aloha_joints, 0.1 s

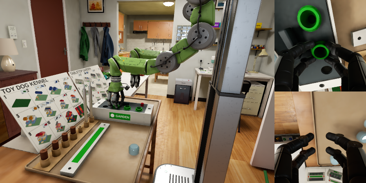R joints 12 -23 66 50 143 113 42, 457 -275 127, 0 0 -100, 0 100 0, 24, tips 18 -20 146, 18 20 147, -18 20 147, -18 -20 146. L joints -16 -9 47 52 35 -110 -54, 477 86 91, 0 0 -100, 26 96 0, 21, tips 19 17 146, 18 -20 147, -18 -17 146, -18 18 146. Torso joints 828. Base. Camera 140 927 453, 23 -93 -29, -97 -25 3
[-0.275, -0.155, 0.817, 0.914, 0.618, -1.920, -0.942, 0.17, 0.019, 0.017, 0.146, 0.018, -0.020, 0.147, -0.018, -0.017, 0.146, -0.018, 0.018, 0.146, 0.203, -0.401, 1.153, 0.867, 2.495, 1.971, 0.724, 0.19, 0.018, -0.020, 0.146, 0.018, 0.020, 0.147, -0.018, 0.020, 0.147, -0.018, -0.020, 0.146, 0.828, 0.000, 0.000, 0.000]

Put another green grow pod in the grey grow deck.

[-0.276, -0.158, 0.821, 0.916, 0.620, -1.924, -0.939, 0.23, 0.018, 0.024, 0.146, 0.018, -0.024, 0.146, -0.018, -0.024, 0.146, -0.018, 0.024, 0.147, 0.203, -0.402, 1.153, 0.867, 2.495, 1.971, 0.724, 0.19, 0.018, -0.019, 0.147, 0.018, 0.019, 0.147, -0.018, 0.020, 0.147, -0.018, -0.019, 0.146, 0.828, 0.000, 0.000, 0.000]
